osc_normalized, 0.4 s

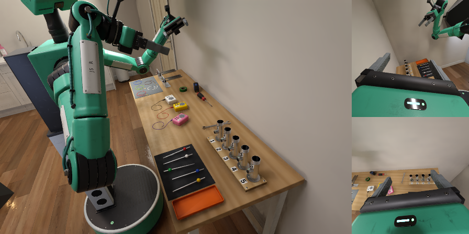R 392 -401 1353, 85 12 -51, 14 -99 0, 110. L 593 29 1315, -17 -98 -7, -90 18 -39, 110. Camera 273 -1011 1497, 19 81 -56, 94 -31 -13

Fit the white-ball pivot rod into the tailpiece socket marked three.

[0.000, 0.001, 0.059, 0.000, 0.000, 0.000, -1.00, -0.004, -0.003, 0.060, 0.000, 0.000, 0.000, -1.00]
